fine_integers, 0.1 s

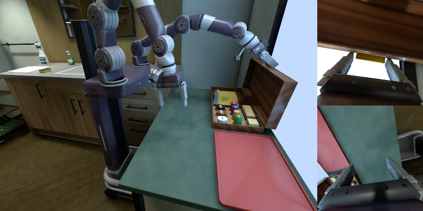R 356 -258 159, 16 -3 -99, -97 17 -16, 92. L 785 68 263, 76 -1 -65, 2 100 0, 93. Base. Camera 453 -807 431, -25 86 -45, 97 26 -4
35587,-25813,15896,-19499,23189,-1904,9234,78501,6770,26278,258,22821,-69,9324,0,0,0

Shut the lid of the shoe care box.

35582,-25812,15899,-19498,23189,-1901,9234,78531,6904,26179,256,22821,-71,8824,-3,-10,-1
